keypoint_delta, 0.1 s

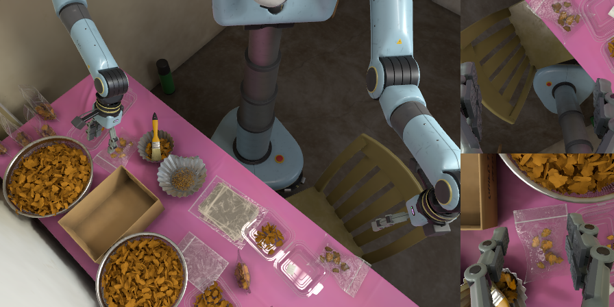R -389 932 486, -35 89 -29, -77 -9 64, 59. L 381 774 194, 0 100 0, -100 0 -6, 104. Camera 1081, 0 90 43, 100 0 0

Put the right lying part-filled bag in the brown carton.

R484548495506502505506503506 L500500500
